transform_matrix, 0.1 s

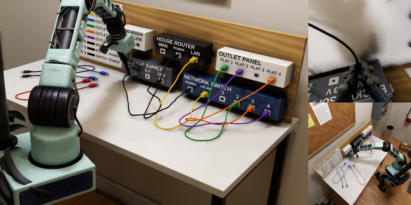R 551 476 865, 40 14 -91, -34 94 0, 11. Base. Camera -345 -1007 1492, 52 75 -41, 83 -55 4
matrix: -0.851 -0.344 0.397 0.551 -0.312 0.939 0.145 0.476 -0.423 -0.001 -0.906 0.865; gripper: 0.011
base: 0.000 0.000 0.000

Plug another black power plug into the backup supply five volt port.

matrix: -0.846 -0.346 0.406 0.555 -0.311 0.938 0.150 0.478 -0.432 0.001 -0.902 0.865; gripper: 0.000
